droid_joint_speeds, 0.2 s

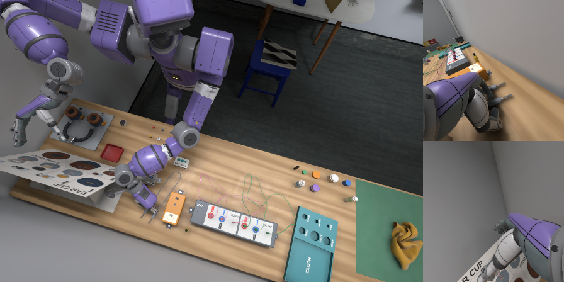R joints 4 133 32 135 -129 70 -13, 529 -230 387, 73 27 -63, 44 -89 12, 96, tips 15 -12 123, 21 106 124, 4 106 125, -13 107 122. L joints 75 -5 -51 53 -7 -96 123, 626 47 2, 28 -7 -96, -22 -97 0, 12, tips 18 -28 107, 18 -66 108, 7 -43 74, -10 -40 66. Torso joints 431. Base. Camera 615 303 961, -38 -6 -92, -27 96 5

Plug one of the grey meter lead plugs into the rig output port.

[0.00, 0.00, 0.00, 0.00, 0.00, 0.00, 0.00, 0.00, 0.000, 0.000, 0.000, 0.000, 0.000, 0.000, 0.000, 0.000, 0.000, 0.000, 0.000, 0.000, 0.07, 0.02, -0.19, -0.10, 0.18, 0.06, 0.12, 0.94, 0.000, -0.016, 0.000, 0.005, 0.017, 0.000, 0.000, 0.000, 0.000, 0.000, 0.000, 0.000, -0.001, 0.000, 0.000, 0.00]
